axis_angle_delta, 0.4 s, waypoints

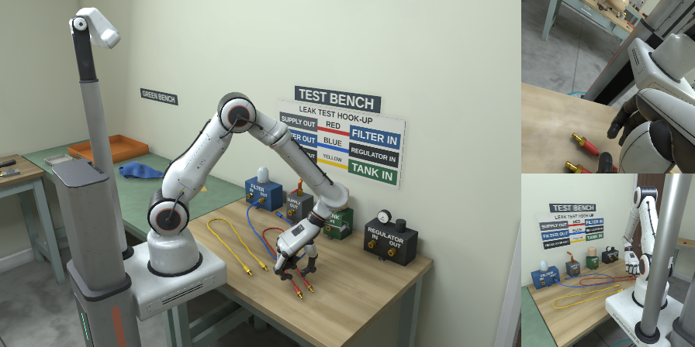R 379 -207 46, 0 1 -100, -95 32 0, 13, tips 24 42 154, 25 91 156, 9 62 105, -14 57 94, -31 55 84. Base. Camera -395 -1084 874, 55 75 -37, 80 -60 -3

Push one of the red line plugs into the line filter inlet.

position: -0.2 -0.4 -0.2; rotation: -0.74 0.10 -0.66 0.7; gripper: 1.3; thumb: 0.0 0.0 0.0; index: 0.0 0.0 0.0; middle: 0.0 0.0 0.0; ring: 0.0 0.0 0.0; little: 0.0 0.0 0.0
base: 0.0 0.0 0.0
